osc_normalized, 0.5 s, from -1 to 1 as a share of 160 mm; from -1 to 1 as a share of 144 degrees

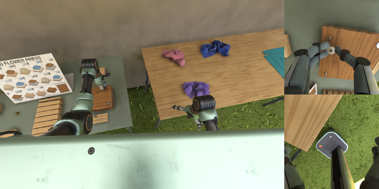R 299 -284 95, 0 -1 -100, -67 -74 0, 126, tips 0 -98 130, 12 96 133, -12 96 132. L 546 266 84, 0 0 -100, -97 -24 0, 13, tips 0 16 144, 12 -13 145, -12 -16 146. Base. Camera 115 -2 803, 45 -1 -89, -3 -100 0

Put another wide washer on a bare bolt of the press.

[0.003, -0.001, -0.001, 0.000, 0.000, 0.000, -1.00, 0.000, 0.000, 0.000, 0.000, 0.000, 0.000, 0.000, 0.000, 0.000, 0.008, -0.001, -0.006, 0.000, 0.000, 0.000, 1.00, 0.000, 0.000, 0.000, 0.000, 0.000, 0.000, 0.000, 0.000, 0.000, 0.000, 0.000, 0.000]
